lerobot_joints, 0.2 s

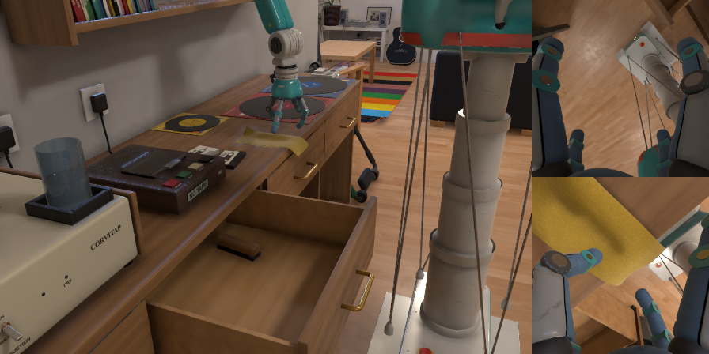R joints 20 103 -93 129 33 -29 -24, 107 -488 224, 0 1 -100, 0 100 1, 52, tips 0 -32 123, 94 0 110, 0 33 123, -94 0 110. L joints 106 22 -69 78 -74 98 -10, 418 -27 605, 0 0 -100, 0 -100 0, 126, tips 0 73 123, 73 0 123, 0 -73 123, -73 0 123. Torso joints 571. Camera 1247 -38 623, -83 -38 -42, -40 92 -3
{"right_j1.pos": 19.6, "right_j2.pos": 102.8, "right_j3.pos": -93.3, "right_j4.pos": 129.0, "right_j5.pos": 33.0, "right_j6.pos": -29.2, "right_j7.pos": -24.2, "right_grip.pos": 41, "right_thumb_x.pos": 0.0, "right_thumb_y.pos": -32.3, "right_thumb_z.pos": 123.4, "right_index_x.pos": 94.1, "right_index_y.pos": 0.0, "right_index_z.pos": 110.4, "right_middle_x.pos": 0.0, "right_middle_y.pos": 32.7, "right_middle_z.pos": 122.9, "right_ring_x.pos": -94.5, "right_ring_y.pos": 0.0, "right_ring_z.pos": 110.1, "left_j1.pos": 106.1, "left_j2.pos": 22.4, "left_j3.pos": -68.9, "left_j4.pos": 78.0, "left_j5.pos": -74.4, "left_j6.pos": 97.9, "left_j7.pos": -10.5, "left_grip.pos": 100, "left_thumb_x.pos": 0.0, "left_thumb_y.pos": 72.7, "left_thumb_z.pos": 123.1, "left_index_x.pos": 72.8, "left_index_y.pos": 0.0, "left_index_z.pos": 123.1, "left_middle_x.pos": 0.0, "left_middle_y.pos": -72.8, "left_middle_z.pos": 123.1, "left_ring_x.pos": -72.8, "left_ring_y.pos": 0.0, "left_ring_z.pos": 123.1, "t1.pos": 571.0}

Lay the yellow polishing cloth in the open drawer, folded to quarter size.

{"right_j1.pos": 18.2, "right_j2.pos": 98.2, "right_j3.pos": -91.1, "right_j4.pos": 134.2, "right_j5.pos": 23.4, "right_j6.pos": -46.6, "right_j7.pos": -13.7, "right_grip.pos": 41, "right_thumb_x.pos": 0.0, "right_thumb_y.pos": -32.5, "right_thumb_z.pos": 123.5, "right_index_x.pos": 97.3, "right_index_y.pos": 0.0, "right_index_z.pos": 107.3, "right_middle_x.pos": 0.0, "right_middle_y.pos": 33.0, "right_middle_z.pos": 122.9, "right_ring_x.pos": -96.4, "right_ring_y.pos": 0.0, "right_ring_z.pos": 108.3, "left_j1.pos": 106.1, "left_j2.pos": 22.3, "left_j3.pos": -68.9, "left_j4.pos": 78.0, "left_j5.pos": -74.4, "left_j6.pos": 97.9, "left_j7.pos": -10.5, "left_grip.pos": 100, "left_thumb_x.pos": 0.0, "left_thumb_y.pos": 72.7, "left_thumb_z.pos": 123.1, "left_index_x.pos": 72.8, "left_index_y.pos": 0.0, "left_index_z.pos": 123.1, "left_middle_x.pos": 0.0, "left_middle_y.pos": -72.8, "left_middle_z.pos": 123.1, "left_ring_x.pos": -72.8, "left_ring_y.pos": 0.0, "left_ring_z.pos": 123.1, "t1.pos": 571.0}
